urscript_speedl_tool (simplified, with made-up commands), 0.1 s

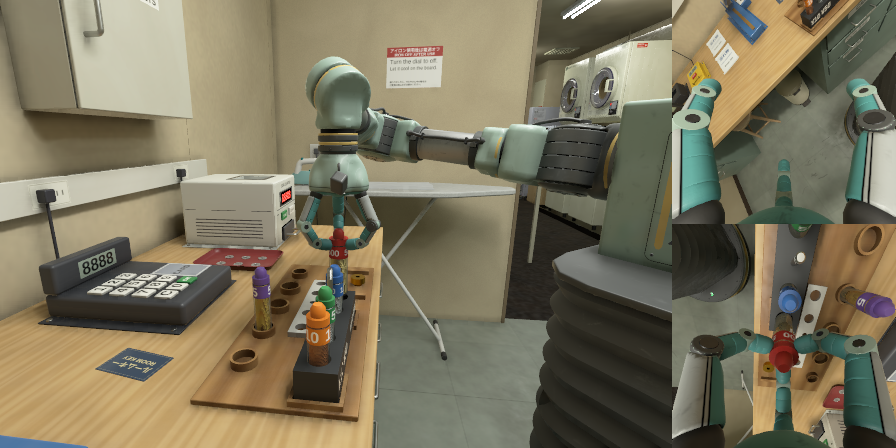R 3 172 547, 0 100 0, -87 0 49, 25, tips 0 -21 132, 18 10 132, -17 9 132. L 263 43 71, -68 68 27, 41 4 91, 142, tips 0 82 147, 71 -41 147, -71 -41 147. Base. Camera 308, 0 23 97, 100 0 0

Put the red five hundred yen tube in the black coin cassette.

right: speedl(in_tool([-0.001, -0.005, 0.038, 0.00, 0.00, 0.00]), a=5)
right: rq_move(237)
right: set_thumb([0.000, 0.000, 0.000])
right: set_index([0.000, 0.000, 0.000])
right: set_middle([0.000, 0.000, 0.000])
left: speedl(in_tool([0.000, 0.000, 0.000, 0.00, 0.00, 0.00]), a=5)
left: rq_move(0)
left: set_thumb([0.000, 0.000, 0.000])
left: set_index([0.000, 0.000, 0.000])
left: set_middle([0.000, 0.000, 0.000])
set_base([0.000, 0.000, 0.00])
